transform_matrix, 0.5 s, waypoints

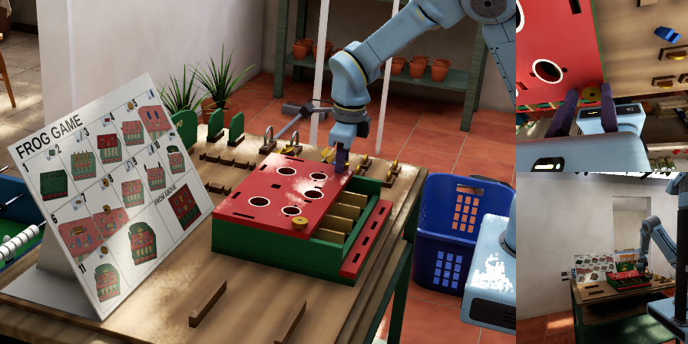R 468 40 113, 1 -1 -100, 6 -100 1, 36. Camera 147 1438 730, 31 -85 -42, -93 -36 5
matrix: 0.998 0.058 0.009 0.468 0.058 -0.998 -0.006 0.040 0.009 0.006 -1.000 0.113; gripper: 0.036

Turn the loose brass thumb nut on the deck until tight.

matrix: 0.956 0.295 0.011 0.473 0.295 -0.956 -0.004 0.040 0.010 0.007 -1.000 0.113
